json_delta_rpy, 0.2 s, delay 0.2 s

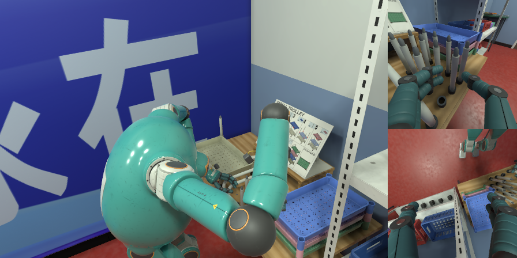R 342 -277 1100, 0 0 -100, 0 100 0, 126, tips 0 -75 146, 12 74 147, -12 74 147. L 326 178 718, 74 -57 -34, -61 -79 1, 34, tips 0 26 145, 12 -25 146, -12 -25 146. Base. Camera 87 -877 1660, 7 88 -48, 99 -13 -10

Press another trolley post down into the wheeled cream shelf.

{"left": {"position": {"x": 0.6, "y": -0.7, "z": -1.2}, "rotation": {"roll": 0.0, "pitch": -0.1, "yaw": -0.3}}}
